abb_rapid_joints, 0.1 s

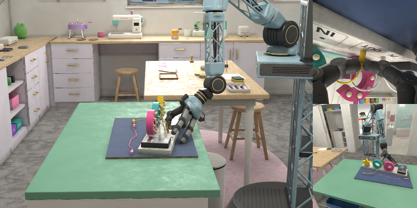R joints -46 53 9 122 27 -49 -107, 542 523 857, 66 41 -63, -58 81 -8, 3, tips 0 -20 160, 30 95 176, 0 6 162, -30 94 177. Torso joints 575. Camera 237 2385 1445, 18 -95 -25, -98 -19 -1
MoveAbsJ [-45.9,53.0,9.0,122.3,26.6,-49.4,-107.4], vmax, fine, tool0;
g_MoveTo 2.7;
Set_thumb [0.0,-19.5,160.4];
Set_index [30.3,94.6,176.1];
Set_middle [0.0,6.4,161.5];
Set_ring [-30.3,94.4,176.5];
Set_torso [575.2];

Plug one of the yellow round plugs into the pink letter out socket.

MoveAbsJ [-46.0,53.5,8.9,121.9,26.9,-49.3,-107.6], vmax, fine, tool0;
g_MoveTo 0.0;
Set_thumb [0.0,5.9,142.4];
Set_index [30.3,94.7,176.1];
Set_middle [0.0,-28.6,131.5];
Set_ring [-30.3,95.0,176.1];
